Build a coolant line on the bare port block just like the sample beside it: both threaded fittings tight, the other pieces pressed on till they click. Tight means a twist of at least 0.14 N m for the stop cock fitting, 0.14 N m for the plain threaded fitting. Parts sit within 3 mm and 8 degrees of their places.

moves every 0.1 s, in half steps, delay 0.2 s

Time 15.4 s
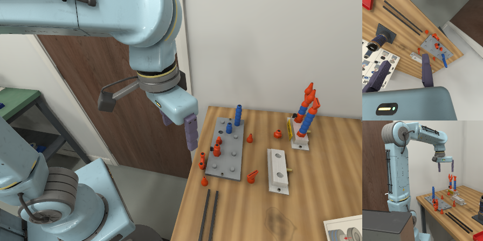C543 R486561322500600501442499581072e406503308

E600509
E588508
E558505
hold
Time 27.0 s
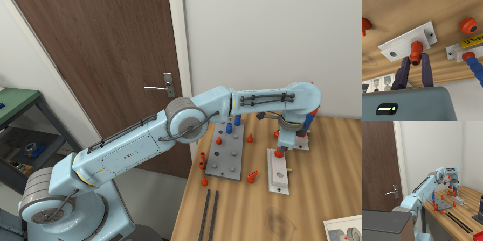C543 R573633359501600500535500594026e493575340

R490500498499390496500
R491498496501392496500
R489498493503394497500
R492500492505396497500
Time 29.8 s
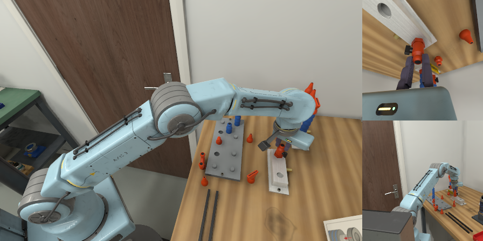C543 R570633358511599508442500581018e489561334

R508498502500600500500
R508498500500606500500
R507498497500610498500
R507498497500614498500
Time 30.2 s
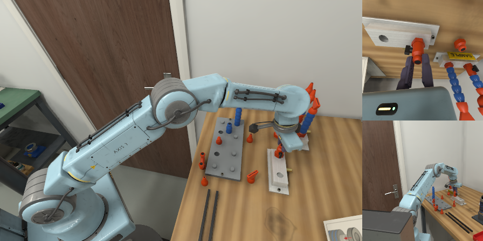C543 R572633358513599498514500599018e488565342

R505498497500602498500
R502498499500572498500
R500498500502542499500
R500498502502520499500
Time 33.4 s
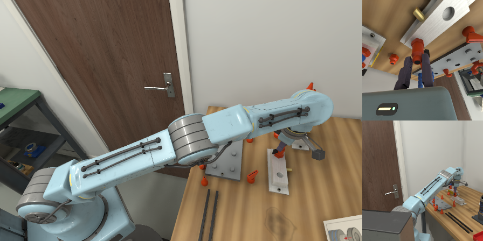C543 R569633354491599510426500433019e497575322

R499502506500566500500e486464505
R500502508500586500500e478454524
R500500508500590500500e479456528
R503500507500590500500
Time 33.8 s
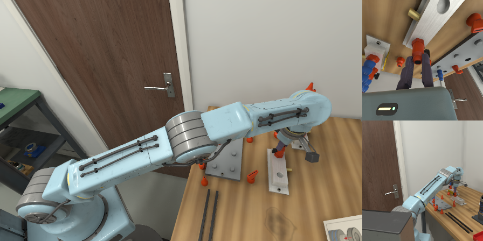C543 R569633355496599513406500466018e495569323

R503500507500590500500
R504500507498590500500
R504500507498594500500
R507500506500596500500
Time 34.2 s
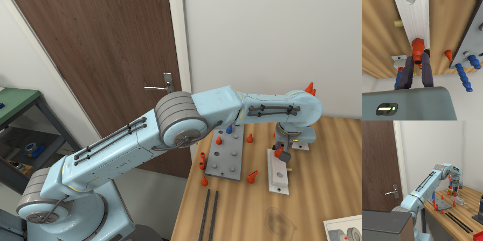C543 R569633357505599514406500533018e491562328

R507500504500594498500
R507500504500596498500
R508500502500598500500
R508498502500602500500
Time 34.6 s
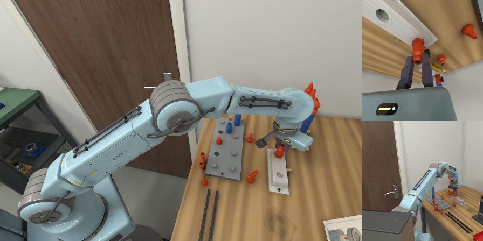C543 R570633358513599507451500587018e488560335

R508498500500602498500
R509498498500606498500
R507498496500610498500
R507498496500608498500
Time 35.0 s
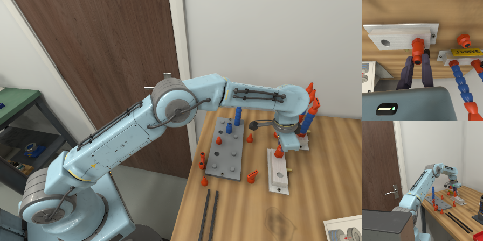C543 R572633357514599496527500596018e488566344

R505498497500586498500
R502498499500556498500
R500498500502528499500
hold
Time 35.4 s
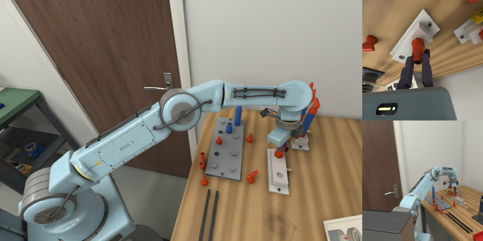C543 R573633356507599488583501556018e490575346

hold
R501498502500500500510
R503498505500498500508
R503500505502482500500
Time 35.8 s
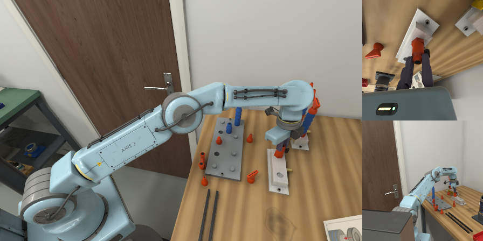C543 R573633356507599487587500549018e491576346

R503502505502462500500
R499500506500430500500
R494500507500400500500
R490498506500390500500
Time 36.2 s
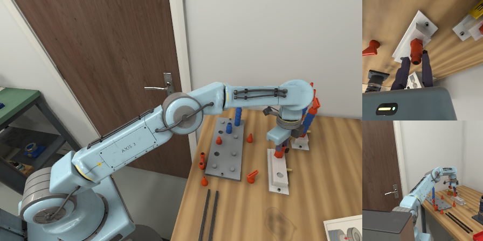C543 R574633357509599490575500566026e490573345

R489500504500392500500
R486500505498392501500
R487500501498394501500
R490500498500398502500
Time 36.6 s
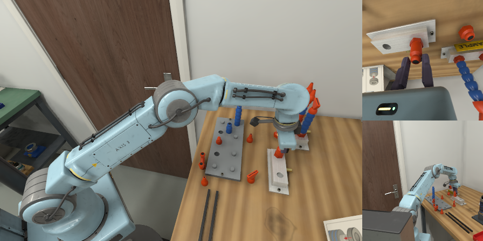C543 R572633359514599500503500600026e488563340

R491500494500400500500
R491500494500402500500
R491500494500402502500
R494502490500406502500
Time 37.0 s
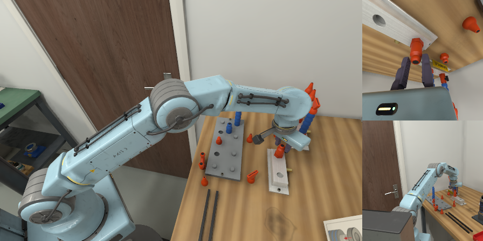C543 R570633358511599509431501573026e489560331

R494502488500406500500
R496500489500408500500
R498500491500406502500
R502502490500404502500e523548471
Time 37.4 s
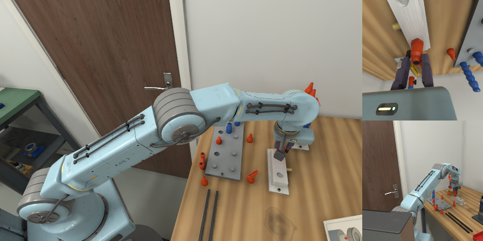C543 R568633356502599513401501510026e492563325

R504500491500410502500e524556467
R506500491500432500500
R506500499500456500474
R503500503500478500500
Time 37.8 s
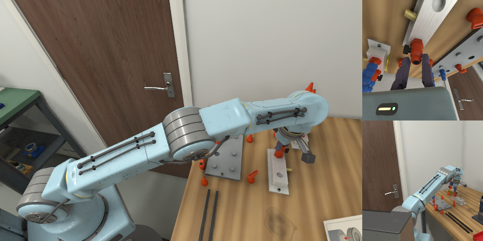C543 R569633354493599511417500445026e497573320

R502502500500498500500
R501502502500518500500
R501502502500538500500
R499502506500566500500e489466504
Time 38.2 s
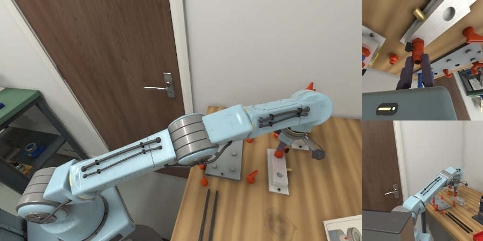C543 R569633354492599510424500435018e497575322

R501502506500586500500e478454522
R501502506500592500500
R503502507498592500500e480464524
R503502507498590500500
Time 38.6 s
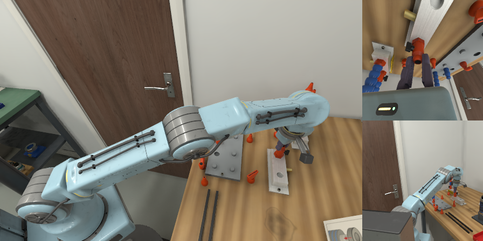C543 R569633356498599514402500482018e494567324

R504500507498592500500
R505500505500594500500
R507500506500596498500
R507500504500594498500
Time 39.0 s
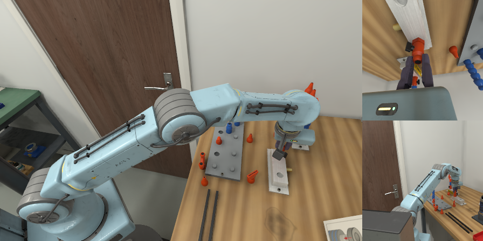C543 R569633357507599512414500550018e490561329

R507500504500596500500
R508500502500598500500
R508500500500600498500
R508500500500602498500
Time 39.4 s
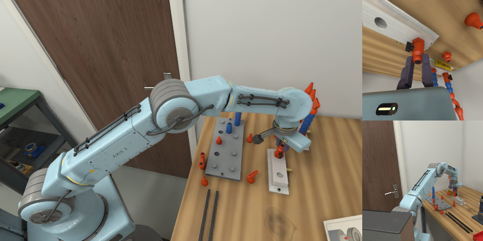C543 R571633358513599504469500595018e488561337

R509500498500608498500
R507498497500610498500
R507498496500610498500
R505498497500588498500
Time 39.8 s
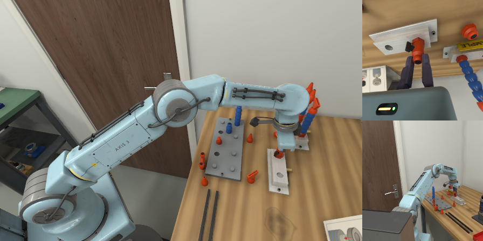C543 R573633357512599493546500589018e488568345

R502498499500556498500
R502498500500526498500
R500498502502508499500
hold
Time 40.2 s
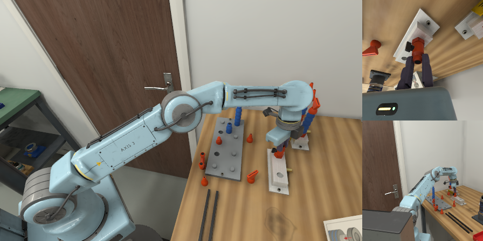C543 R573633356507599487586501550018e491576346

hold
R501498504500500500510
R503498505500496500508
R503500505502482500500
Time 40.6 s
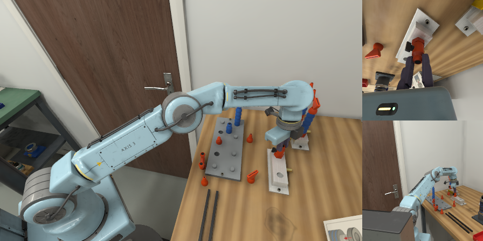C543 R573633356507599487587500549018e491576346

R503502503502462500500
R501500506500430500500
R494500509500402500500
R490500506500390502500
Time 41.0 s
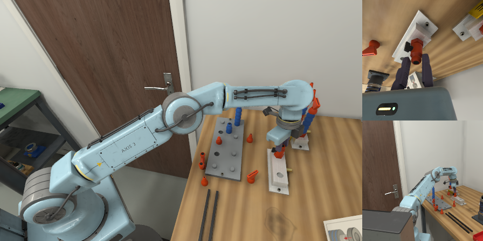C543 R574633357509599489575500566026e490573345

R489500504500388502500
R487500503500392500500
R488498499500396500500
R488500497500396500500
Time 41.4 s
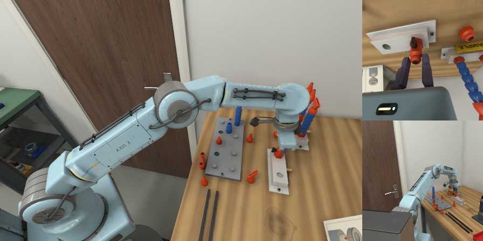C543 R572634359514599500503500600026e488563340

R491502496500400500500
R491500494500402500500
R492500492498404501500
R494500490500406502500
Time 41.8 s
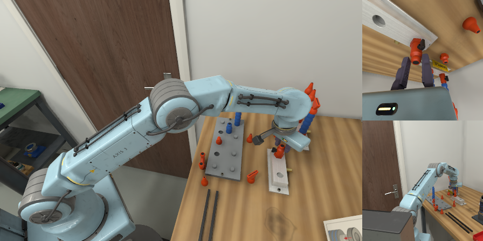C543 R569633358511599510432500573026e489560331

R496500493500406502500
R498500489500406500500
R498502489500408500500
R500502490500406502500e521544470
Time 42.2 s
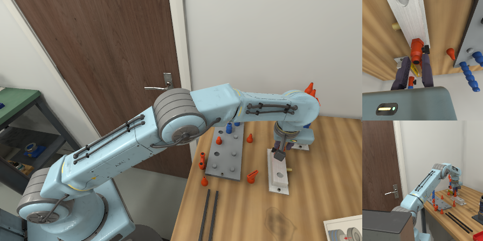C543 R568633356502599513400500510026e493564325

R502502490500410502500e524554469
R506500491500430500500e519544488
R506500499500456500474
R505500503500478500500
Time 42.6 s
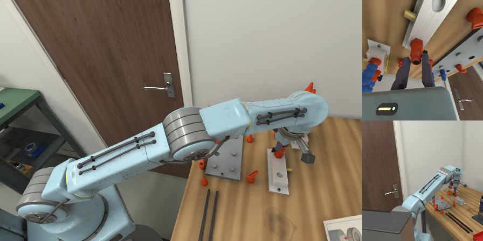C543 R569633354493599511417500445026e497573320

R504502501500496500500
R501500502500518500500
R501500504500540500500
R499500506500566500500e487462503
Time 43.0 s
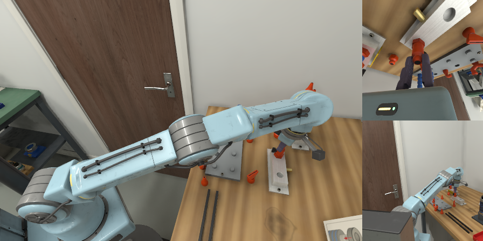C543 R569633354491599510424500435018e497576321

R501500506500586498500e478448522
R501500506500594498500
R503500507500592500500e480464524
R504500507500590500500
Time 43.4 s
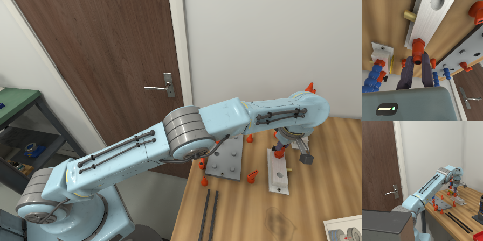C543 R569633356498599514402500482018e494567324

R504500507498592500500
R507500506498594500500
R507500506500596500500
R507498504500594498500
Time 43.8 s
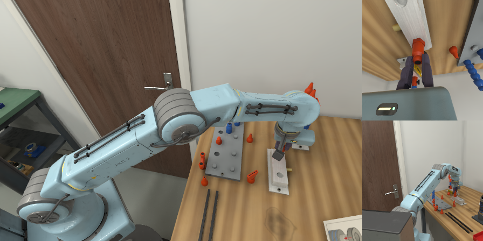C543 R569634357507599512414500550018e490561330

R510498502500596498500
R510498502500598498500
R510498500500600498500
R509498498500604498500
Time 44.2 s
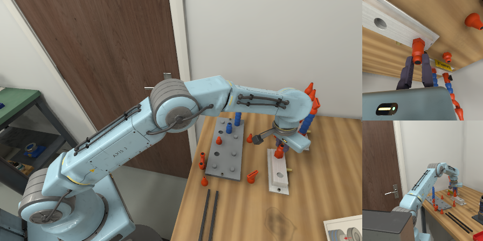C543 R571634358513599505469500595018e488562338

R509498498500606498500
R509498496500612500500
R507498496500610498500
R505498495500586498500
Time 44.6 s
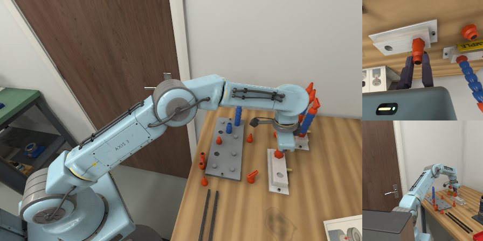C543 R573634357512599493546500589018e489569345

R503498497500556498500
R502498499500528498500
hold
hold
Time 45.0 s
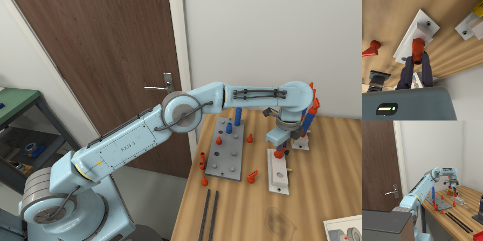C543 R573634356507599488586500550018e491576346

R501498502500498498510
R503498503500496500508
R503500505500482500500
R503502505500462500500
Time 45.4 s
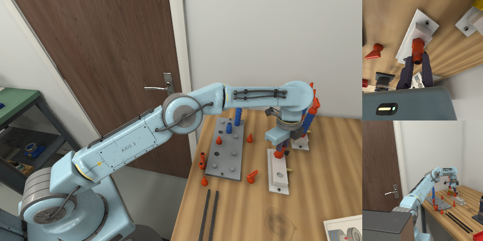C543 R574633356507599488587500549026e491577346

R498498508500430500500
R494498507500402502500
R490500506500390502500
R488502506500390500500
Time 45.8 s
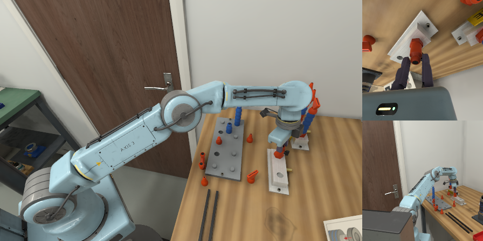C543 R574634358511599491561500579026e489570345

R487500503500392500500
R488498499500396502500
R488500497500396502500
R491502496500400500500
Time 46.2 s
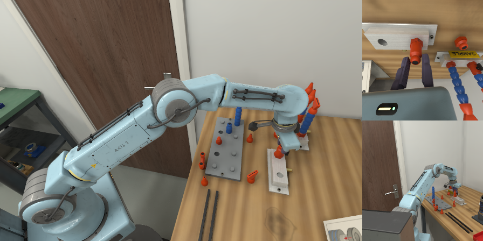C543 R571634359514599503482500598026e488562338

R491500494500402500500
R492500492500404502500
R494500490500406502500
R496500491500408500500
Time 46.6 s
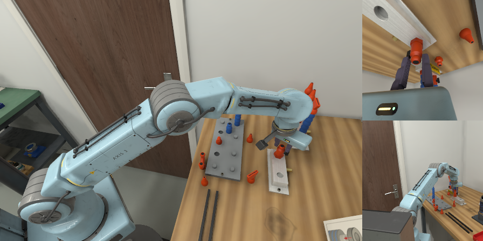C543 R569634358508599511419500559026e490561329

R498500489500408500500
R498502489500408500500e518530475
R500502490500406502500e522544468
R502500490500412502500e523552471
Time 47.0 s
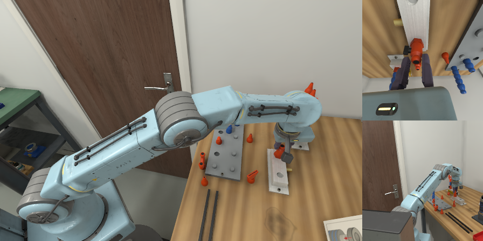C543 R568634356499599514400500492026e494566324

R506502493500432500500
R507502497500454500474
R505500503500478500500
R503500503500498500500
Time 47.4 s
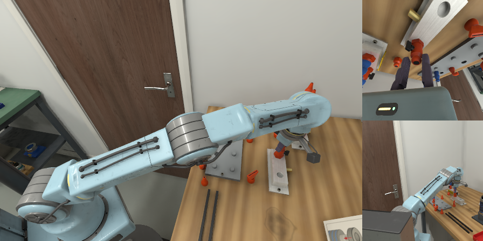C543 R569634354492599511422500438026e497575321

R501500502500516500500
R499500504500536500500
R499500506500564500500e488466499
R498500508500584498500e481450518
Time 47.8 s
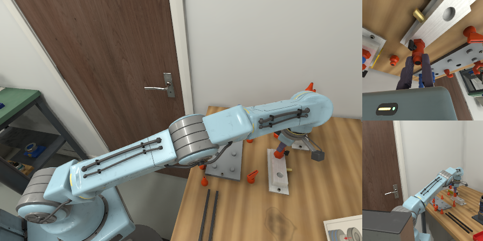C543 R569634354492599511420500440018e497574321

R500500508500594498500e475448535
R502500509500594500500e476462540
R504498507500594500500
R504498507498594500500
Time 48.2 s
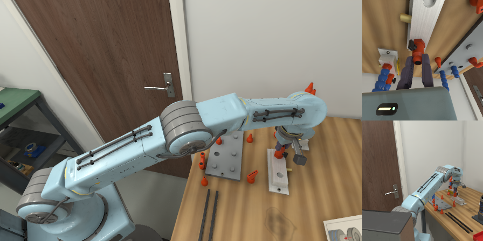C543 R569634356500599514400500499018e492565327

R506498508498596500500
R507498506500596498500
R509498504500596498500
R509498504500600498500
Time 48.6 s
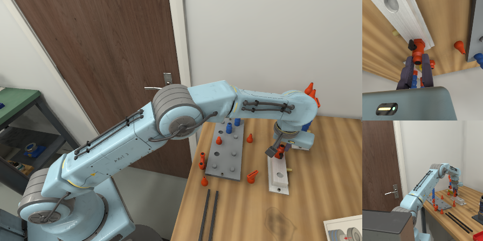C543 R570634357509599511424500565018e489561333

R510498502499600498500
R510498500499602498500
R511496498500600498500
R509496498500580498500
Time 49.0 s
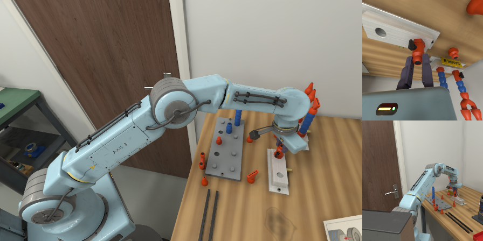C543 R571634358514599501490500599018e487563342

R506496499499554498500
R504496499499536498500
R504496499500528498500
R504496499500524500500
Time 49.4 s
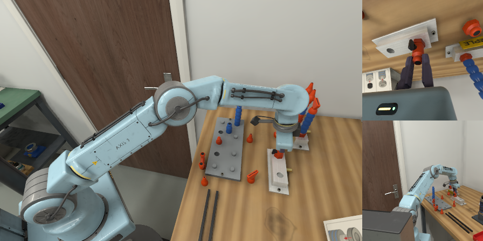C543 R572634357513599494542500591018e488568346

R502496499500522500500
R502496499499518498500
R502496500499512498500
R502496500500508500500
